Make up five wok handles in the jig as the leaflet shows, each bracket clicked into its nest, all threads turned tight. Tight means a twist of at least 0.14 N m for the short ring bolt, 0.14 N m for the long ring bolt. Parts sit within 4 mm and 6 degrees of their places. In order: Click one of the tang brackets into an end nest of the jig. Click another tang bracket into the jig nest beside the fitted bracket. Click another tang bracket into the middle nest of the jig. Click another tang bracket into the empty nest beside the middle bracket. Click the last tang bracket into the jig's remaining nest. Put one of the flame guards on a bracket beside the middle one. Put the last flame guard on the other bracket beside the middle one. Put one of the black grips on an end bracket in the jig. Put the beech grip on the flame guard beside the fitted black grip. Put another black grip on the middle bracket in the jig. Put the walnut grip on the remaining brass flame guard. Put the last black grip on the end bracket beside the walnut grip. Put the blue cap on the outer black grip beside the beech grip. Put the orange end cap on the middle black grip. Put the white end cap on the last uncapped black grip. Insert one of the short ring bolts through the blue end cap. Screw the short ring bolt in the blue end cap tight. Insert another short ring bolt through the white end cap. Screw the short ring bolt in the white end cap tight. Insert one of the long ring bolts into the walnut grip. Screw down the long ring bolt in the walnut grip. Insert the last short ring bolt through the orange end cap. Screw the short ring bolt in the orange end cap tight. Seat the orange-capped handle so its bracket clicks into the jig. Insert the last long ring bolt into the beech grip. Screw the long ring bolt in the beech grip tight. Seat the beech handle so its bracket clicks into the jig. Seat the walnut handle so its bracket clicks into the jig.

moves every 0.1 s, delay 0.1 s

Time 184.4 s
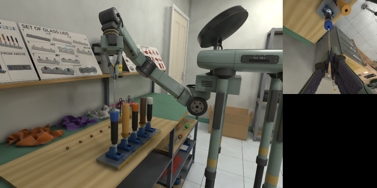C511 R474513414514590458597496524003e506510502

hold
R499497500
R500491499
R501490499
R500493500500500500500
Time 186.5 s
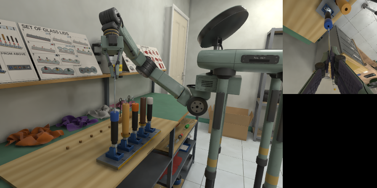C511 R474513414514589457597496524003e506510502

R501493500
R500496500
hold
hold
hold
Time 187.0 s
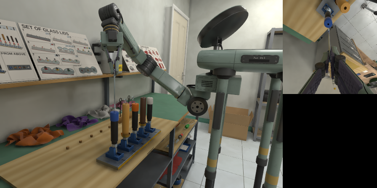C511 R474509414514589458597496524003e507508499

R500501501502500500500
R500503501504500501500
R500503500504500501500
R500502500503500501500
hold
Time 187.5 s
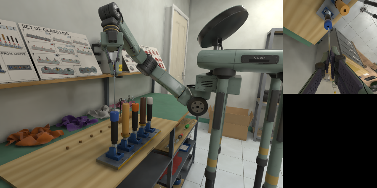C511 R474510414513592462597496523003e507507497

hold
hold
R499504500
R499508500501500501500
R500509501
R500506501500500500500
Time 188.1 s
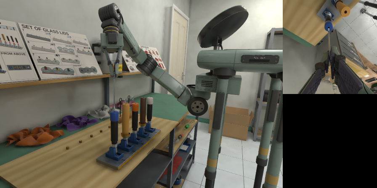C511 R473512414512592463597496523003e507507498

R500504500
hold
R500500500
hold
R500502500
R500516500e494510507
